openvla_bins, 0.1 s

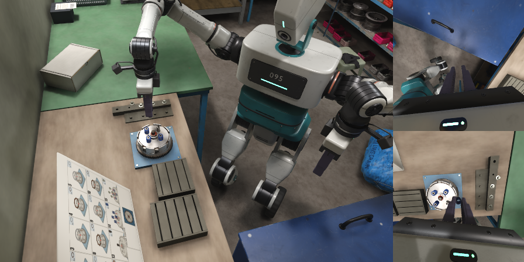R -172 -73 1027, -5 66 75, -6 -75 66, 17. L 352 104 800, -4 67 75, -67 53 -52, 20. Base. Camera 855, 5 -67 -74

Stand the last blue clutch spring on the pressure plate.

136 135 123 128 119 119 0 128 128 128 128 128 128 40 128 128 128
